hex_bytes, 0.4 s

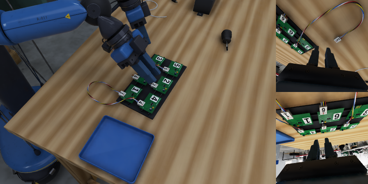R 36 435 392, 63 71 -32, 45 0 89, 20. L 19 458 578, 35 93 -13, -14 19 97, 23. Camera 506, -1 79 61, 100 1 0

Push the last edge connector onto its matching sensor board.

800801800800800800C988C88EC7A1887635B17C19
